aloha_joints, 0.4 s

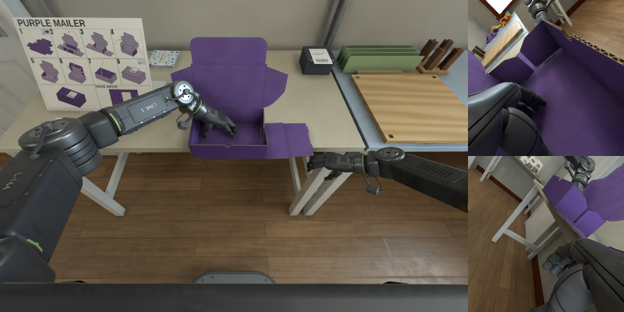R joints 49 64 -85 78 153 -42 -105, 471 -290 760, 11 29 -95, 36 88 32, 57, tips 13 5 105, 17 74 105, 3 75 105, -10 75 102, -24 77 91. L joints 69 25 -84 63 -73 55 119, 579 54 832, 1 -2 -100, -7 100 -2, 81, tips 13 10 103, 18 -88 105, 4 -90 103, -10 -89 102, -23 -85 87. Torso joints 715. Base. Head 0 55. Camera 123 -1 1373, 57 0 -82, 0 -100 0
[1.201, 0.428, -1.466, 1.094, -1.272, 0.962, 2.081, 1.00, 0.013, 0.010, 0.103, 0.018, -0.088, 0.105, 0.004, -0.090, 0.103, -0.010, -0.089, 0.102, -0.023, -0.085, 0.087, 0.853, 1.111, -1.485, 1.354, 2.669, -0.725, -1.841, 0.70, 0.013, 0.005, 0.105, 0.017, 0.074, 0.105, 0.003, 0.075, 0.105, -0.010, 0.075, 0.102, -0.024, 0.077, 0.091, 0.715, 0.000, 0.000, 0.000, 0.003, 0.968]

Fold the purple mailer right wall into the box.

[1.199, 0.411, -1.478, 1.067, -1.280, 0.969, 2.079, 0.84, 0.013, 0.002, 0.105, 0.017, -0.084, 0.106, 0.003, -0.087, 0.106, -0.010, -0.089, 0.102, -0.024, -0.087, 0.086, 0.755, 1.055, -1.372, 1.384, 2.592, -0.651, -1.784, 0.70, 0.013, 0.005, 0.105, 0.017, 0.074, 0.105, 0.003, 0.074, 0.105, -0.010, 0.075, 0.102, -0.024, 0.078, 0.091, 0.714, 0.000, 0.000, 0.000, 0.003, 0.968]
